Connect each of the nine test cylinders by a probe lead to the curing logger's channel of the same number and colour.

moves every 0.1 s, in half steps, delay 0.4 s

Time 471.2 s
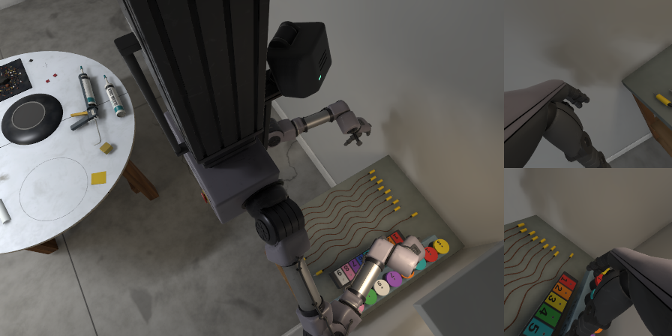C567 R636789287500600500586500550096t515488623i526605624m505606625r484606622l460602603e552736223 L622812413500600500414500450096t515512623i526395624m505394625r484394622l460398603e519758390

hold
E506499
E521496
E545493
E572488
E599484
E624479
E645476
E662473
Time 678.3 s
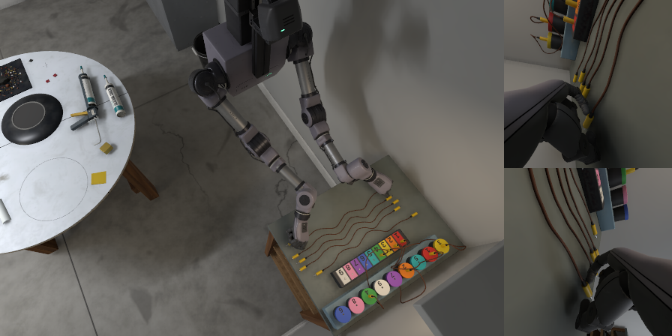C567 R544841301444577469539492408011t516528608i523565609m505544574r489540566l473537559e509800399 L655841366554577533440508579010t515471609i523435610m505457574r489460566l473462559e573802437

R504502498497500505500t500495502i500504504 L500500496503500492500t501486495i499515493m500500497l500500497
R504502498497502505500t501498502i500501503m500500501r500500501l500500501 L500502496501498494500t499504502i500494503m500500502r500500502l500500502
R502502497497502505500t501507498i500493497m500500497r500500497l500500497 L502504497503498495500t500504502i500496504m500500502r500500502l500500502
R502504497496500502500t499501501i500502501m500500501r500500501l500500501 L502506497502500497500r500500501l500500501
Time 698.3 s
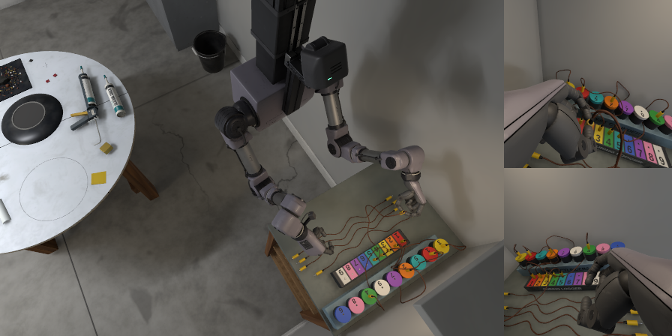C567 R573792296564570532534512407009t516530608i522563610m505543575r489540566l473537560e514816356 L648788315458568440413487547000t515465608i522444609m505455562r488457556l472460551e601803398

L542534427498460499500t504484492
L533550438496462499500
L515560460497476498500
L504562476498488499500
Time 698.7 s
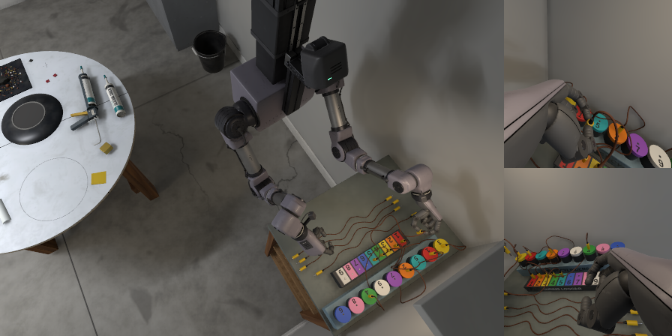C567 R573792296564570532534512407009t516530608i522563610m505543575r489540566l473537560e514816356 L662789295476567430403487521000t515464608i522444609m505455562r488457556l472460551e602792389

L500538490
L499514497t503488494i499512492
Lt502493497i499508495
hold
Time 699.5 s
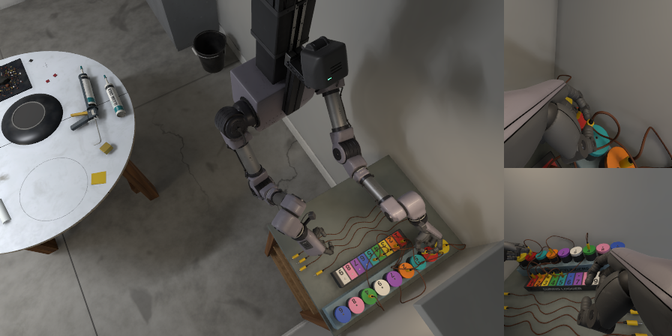C567 R573792296564570532534512407009t516530608i522563610m505543575r489540566l473537560e514816356 L667802285490566426401488503000t515465609i522444609m505455562r488457556l472460551e600788386

hold
hold
hold
L495510489494502498500
L490520476489502498500
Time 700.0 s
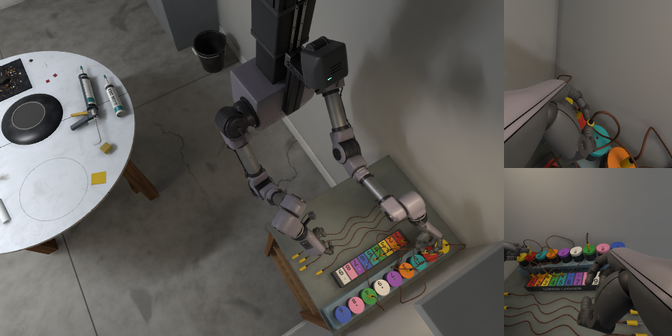C567 R573792296564570532534512407009t516530608i522563610m505543575r489540566l473537560e514816356 L667802285490566426401488503000t515465609i522444609m505455562r488457556l472460551e600788386

L486524474489500498500t502492497i499509495
L490518476491500496500t502493497i499508495
L496512478491500496500
L502506479492500494500
L505502482492500494500
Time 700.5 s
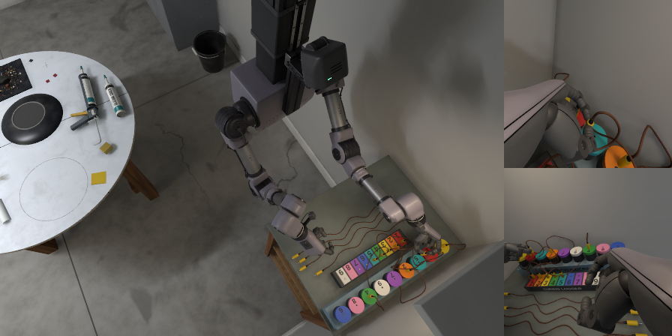C567 R573792296564570532534512407009t516530608i522563610m505543575r489540566l473537560e514816356 L665805281490562422401490505000t515465609i522444609m505455562r488457556l472460551e599789386

L508502484491500496500
L510500482
L511500483
L511498483
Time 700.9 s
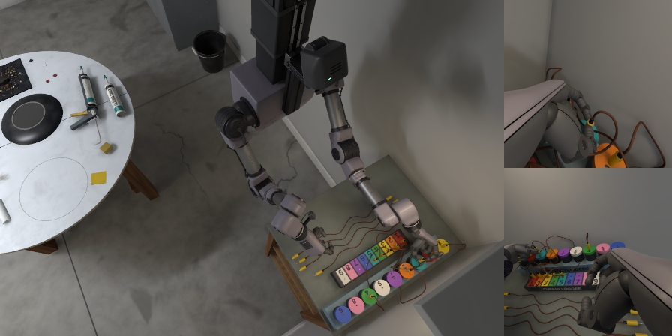C567 R573792296564570532534512407009t516530608i522563610m505543575r489540566l473537560e514816356 L665807277492559419400493505000t515465609i522444609m505455562r488457556l472460551e599787385

L509500487
L507500490
L506500492
Lt501492496i499507496
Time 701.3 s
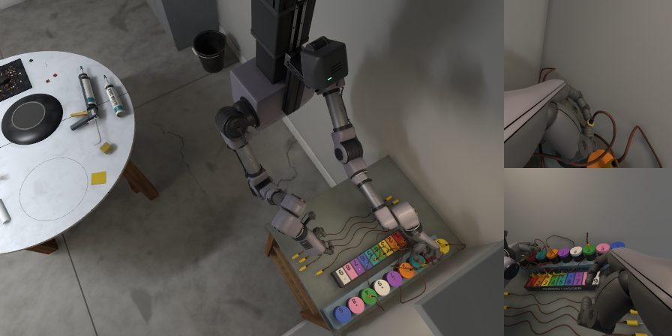C567 R573792296564570532534512407009t516530608i522563610m505543575r489540566l473537560e514816356 L667807274492556417400494505000t515465609i522444609m505455562r488457556l472460551e602782383

L499498502
L493498510
L489496517504500501500
L488494525508500503500
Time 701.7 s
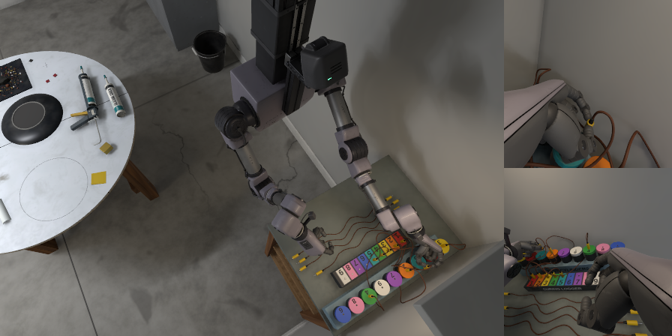C567 R573792296564570532534512407009t516530608i522563610m505543575r489540566l473537560e514816356 L668807271492556417400495505000t515465609i522444609m505455562r488457556l472460551e604777381

L490490532510500507500
L497488537512500508500
L503484538513500506500t502491496i499508495
L506484533509500504500t502490495i499510494
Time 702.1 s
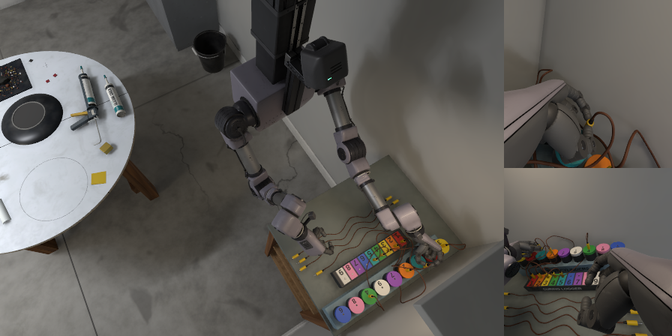C567 R573792296564570532534512407009t516530608i522563610m505543575r489540566l473537560e514816356 L667806274492557418400494505000t515464608i522444609m505455562r488457556l472460551e601783383

L505484528507500504500t502491496i499508495
L504490515t502492496i499507496
hold
hold
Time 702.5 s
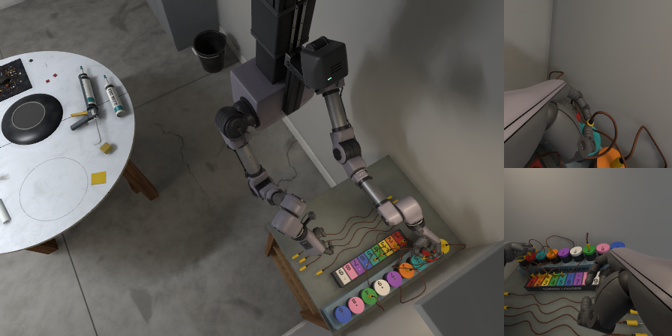C567 R573792296564570532534512407009t516530608i522563610m505543575r489540566l473537560e514816356 L666803283489563423401489504000t515464608i522444609m505455562r488457556l472460551e600788386

L500500500
hold
L499502497
L497506486
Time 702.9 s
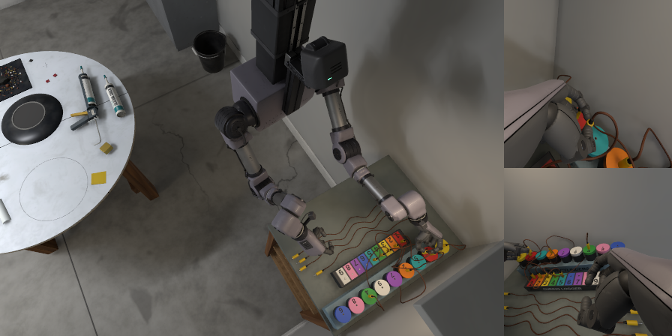C567 R573792296564570532534512407009t516530608i522563610m505543575r489540566l473537560e514816356 L667802285489564424401487504000t514464608i522444610m505455562r488457556l472460551e600789386

L495510475501500498500
L495512468
L496514471
L497514479
L497514486
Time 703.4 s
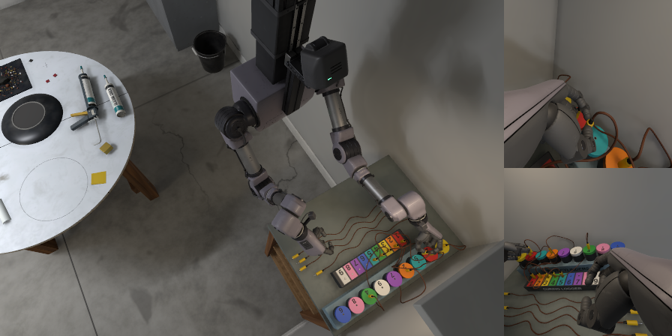C567 R573792296564570532534512407009t516530608i522563610m505543575r489540566l473537560e514816356 L667803283489565425401487504000t514464608i522444610m505455562r488457556l472460551e600786385

L499510494
L499510497
L500508500
L500506500
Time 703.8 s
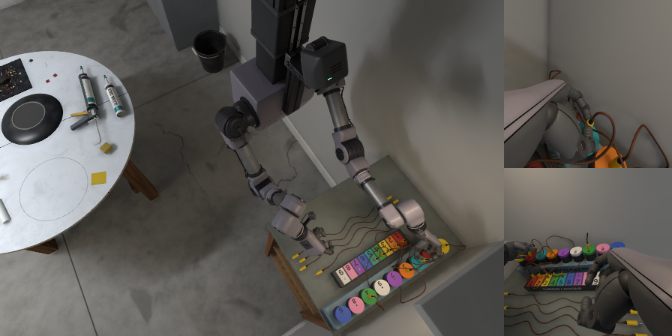C567 R573792296564570532534512407009t516530608i522563610m505543575r489540566l473537560e514816356 L666806278489565425401488504000t514464608i522444610m505455562r488457556l472460551e601781382

L502506501
L502508501
hold
hold
